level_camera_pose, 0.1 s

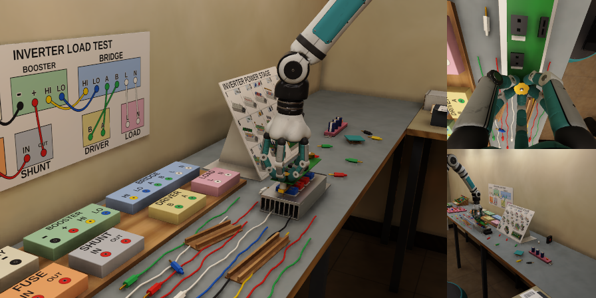R 164 416 1143, 0 100 0, 23 0 -97, 22, tips 0 -19 145, 19 -7 146, 12 15 145, -11 15 146, -18 -5 146. Base. Camera 523, 1 30 95, 100 -5 0
R541604536500600500523500403022t500500500i500500500m500500500r500500500l500500500 B500500500

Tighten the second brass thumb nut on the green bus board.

R541604536500600500478500402007t500506498i490504495m493493495r505492495l511502494
